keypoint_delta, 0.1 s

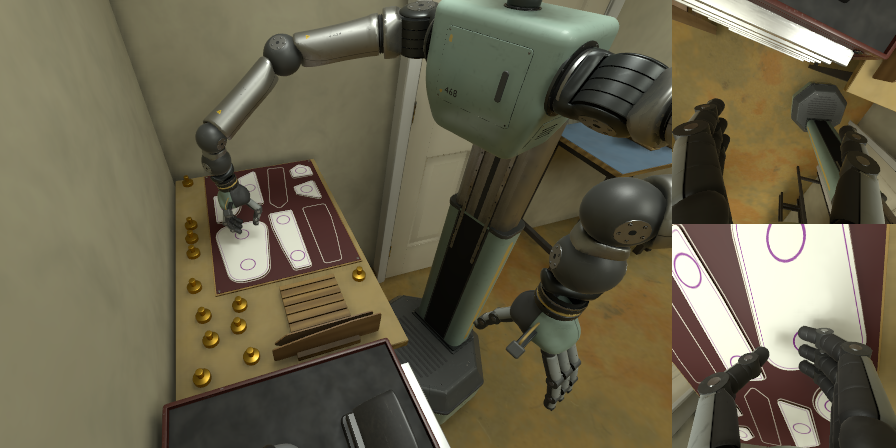R -266 755 826, 19 98 2, -97 19 -13, 34, tips 0 -27 145, 23 25 147, 0 25 147, -23 24 146. L 312 558 292, 0 100 0, -57 0 82, 126, tips 0 76 145, 23 -74 147, 0 -74 147, -23 -74 147. Base. Camera 1676, 1 67 74, 100 -2 0

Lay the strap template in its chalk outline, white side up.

R501500497495501501504500502t500500500i500500500m500500500r500500500 L500502497500499500500499500 B478510488
